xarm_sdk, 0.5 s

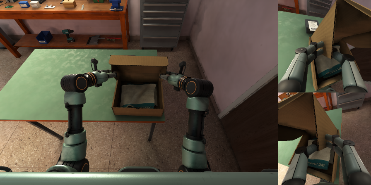R 578 -135 257, 78 33 -53, 21 -94 -27, 0, tips 0 -7 144, 12 8 144, -12 9 145. L 591 139 257, 74 -41 -53, -30 -91 28, 1, tips 0 9 145, 12 -9 146, -12 -10 146. Base. Head 0 54. Camera 124 0 733, 58 0 -81, 0 -100 0
right.set_servo_cartesian([577.6, -135.4, 257.0, -152.8, -53.6, -10.0])
right.set_gripper_position(0)
right.move_thumb(0.0, -7.3, 143.6)
right.move_index(11.5, 7.6, 144.1)
right.move_middle(-11.5, 9.0, 145.2)
left.set_servo_cartesian([590.6, 139.5, 256.7, 151.9, -53.2, 4.7])
left.set_gripper_position(7)
left.move_thumb(0.0, 8.9, 144.7)
left.move_index(11.5, -8.6, 146.1)
left.move_middle(-11.5, -9.8, 145.7)
base.move(0.0, 0.0, 0.0)
head.move(0.1, 54.4)

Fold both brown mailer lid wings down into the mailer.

right.set_servo_cartesian([557.5, -131.6, 231.1, -151.1, -58.7, -10.1])
right.move_thumb(0.0, 20.6, 123.6)
right.move_index(11.5, -8.6, 138.0)
right.move_middle(-11.5, -8.0, 137.1)
left.set_servo_cartesian([571.5, 139.4, 231.9, 151.4, -58.9, 4.3])
left.set_gripper_position(0)
left.move_thumb(0.0, 3.0, 141.9)
left.move_index(11.5, -5.4, 145.6)
left.move_middle(-11.5, -5.7, 144.4)
base.move(0.1, 0.0, 0.0)
